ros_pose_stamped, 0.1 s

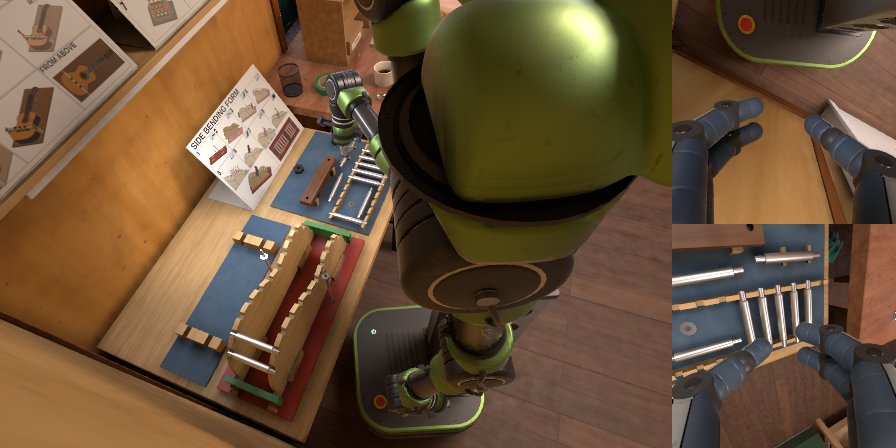R 166 -474 999, -17 -41 -90, -39 -81 44, 20, tips 0 -19 146, 12 18 147, -12 18 147. L 34 220 661, 0 0 -100, -100 0 0, 34, tips 0 26 146, 12 -25 147, -12 -25 147. Base. Camera 167 391 1846, 6 -56 -83, -99 4 -10
right_pose: {position: {x: 0.1661, y: -0.4738, z: 0.9987}, orientation: {x: 0.950, y: -0.215, z: -0.037, w: 0.223}}
right_gripper: {position: 0.0203}
right_thumb: {thumb_x: 0.0000, thumb_y: -0.0192, thumb_z: 0.1457}
right_index: {index_x: 0.0115, index_y: 0.0182, index_z: 0.1470}
right_middle: {middle_x: -0.0115, middle_y: 0.0182, middle_z: 0.1471}
left_pose: {position: {x: 0.0343, y: 0.2200, z: 0.6609}, orientation: {x: -0.707, y: 0.707, z: 0.002, w: 0.000}}
left_gripper: {position: 0.0336}
left_thumb: {thumb_x: 0.0000, thumb_y: 0.0257, thumb_z: 0.1456}
left_index: {index_x: 0.0115, index_y: -0.0250, index_z: 0.1466}
left_middle: {middle_x: -0.0115, middle_y: -0.0250, middle_z: 0.1466}
base: {forward: 0.0000, left: 0.0000, turn_left: 0.000}

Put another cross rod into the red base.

right_pose: {position: {x: 0.1496, y: -0.4562, z: 0.9316}, orientation: {x: 0.950, y: -0.212, z: -0.051, w: 0.222}}
right_gripper: {position: 0.0198}
right_thumb: {thumb_x: 0.0000, thumb_y: -0.0189, thumb_z: 0.1456}
right_index: {index_x: 0.0115, index_y: 0.0181, index_z: 0.1470}
right_middle: {middle_x: -0.0115, middle_y: 0.0181, middle_z: 0.1471}
left_pose: {position: {x: 0.0344, y: 0.2201, z: 0.6608}, orientation: {x: -0.707, y: 0.707, z: 0.002, w: 0.000}}
left_gripper: {position: 0.0341}
left_thumb: {thumb_x: 0.0000, thumb_y: 0.0262, thumb_z: 0.1458}
left_index: {index_x: 0.0115, index_y: -0.0253, index_z: 0.1467}
left_middle: {middle_x: -0.0115, middle_y: -0.0253, middle_z: 0.1467}
